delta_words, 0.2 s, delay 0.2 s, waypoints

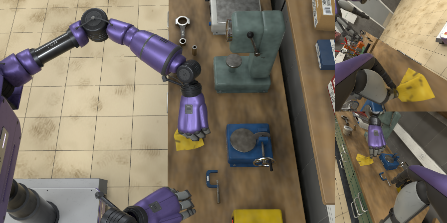R -85 1487 352, 0 100 0, 82 0 57, 168, tips 26 -19 216, 37 182 218, 7 183 219, -22 184 213, -49 181 180. L 70 1651 752, 30 95 -5, 21 -2 98, 0, tips 26 -66 219, 29 -92 220, 11 -79 110, -18 -75 98, -39 -74 89. Camera 1728, -3 88 47, 100 4 0

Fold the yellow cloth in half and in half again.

R right 2 up 1 cw 1t500500500i500500500m500500500r500500500l500500500 L left 6 up 22 away 1 tipnear 3 cw 1 tipright 8t501487496i502512496m500500500r500500500l501500500
